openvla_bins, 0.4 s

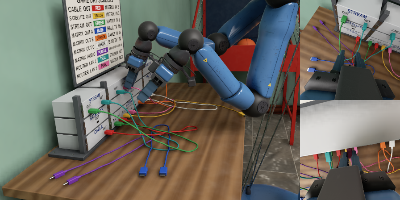R -83 -62 1194, -34 85 40, 31 -31 90, 14. L -21 -14 953, -63 71 32, 14 -30 94, 32. Base. Camera 446, -6 -95 -30

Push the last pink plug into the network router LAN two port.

128 128 128 128 128 129 72 128 128 128 128 128 128 86 128 128 128
